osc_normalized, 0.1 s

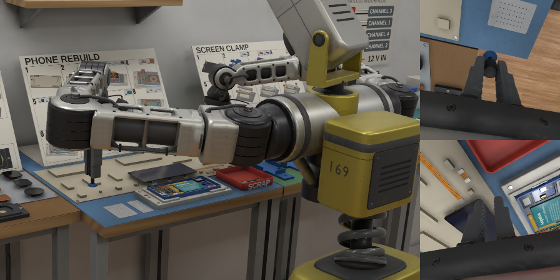R 469 -48 54, 3 18 -98, -94 33 3, 13. L 422 307 94, 0 0 -100, -100 4 0, 16. Base. Camera -825 1048 602, 73 -62 -28, -64 -77 6

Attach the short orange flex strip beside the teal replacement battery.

[0.037, -0.069, -0.023, 0.020, -0.009, 0.173, 0.76, 0.000, 0.000, 0.000, 0.000, 0.000, 0.000, 1.00, 0.000, 0.000, 0.000]
